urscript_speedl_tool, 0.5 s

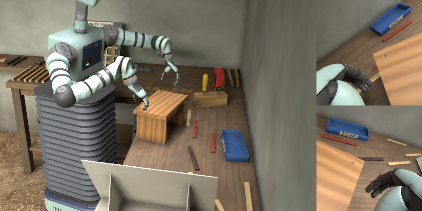R -70 684 1536, -3 94 34, 73 26 -63, 54, tips 13 6 105, 18 73 106, 4 73 105. L 67 684 1832, -35 92 -19, -94 -32 14, 55, tips 13 -6 105, 18 -73 105, 3 -73 105. Base. Camera 893, 1 41 91, 100 -2 0

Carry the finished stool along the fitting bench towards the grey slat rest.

speedl(in_tool([0.001, 0.014, 0.082, 0.00, 0.00, 0.00]), a=5) # right
rq_move(82) # right
set_thumb([0.000, 0.000, 0.000]) # right
set_index([0.000, 0.000, 0.000]) # right
set_middle([0.000, 0.000, 0.000]) # right
speedl(in_tool([0.002, -0.019, 0.079, -0.01, 0.01, 0.00]), a=5) # left
rq_move(81) # left
set_thumb([0.000, 0.000, 0.000]) # left
set_index([0.000, 0.000, 0.000]) # left
set_middle([0.000, 0.000, 0.000]) # left
set_base([0.000, 0.000, 0.000])
